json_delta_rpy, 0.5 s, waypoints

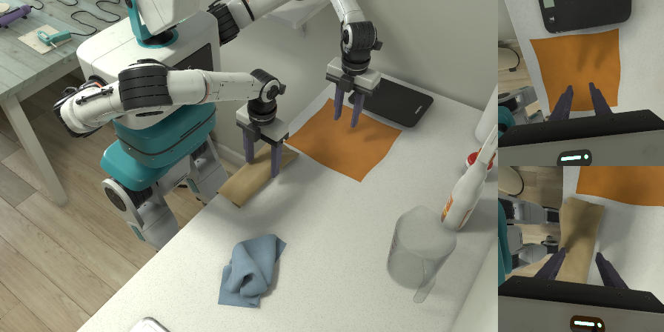R 353 44 952, 0 0 -100, 100 -2 0, 75. L 451 293 992, 0 0 -100, 100 4 0, 41. Base. Camera 864 -595 1837, -44 51 -74, 77 64 -3

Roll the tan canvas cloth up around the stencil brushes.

{"right": {"position": {"x": -0.7, "y": 0.4, "z": -13.7}, "rotation": {"roll": 0.1, "pitch": 0.0, "yaw": 0.8}}, "left": {"position": {"x": -0.1, "y": 0.0, "z": 0.1}}, "base": {"forward": 0.2, "left": 0.0, "turn_left": 0.0}}
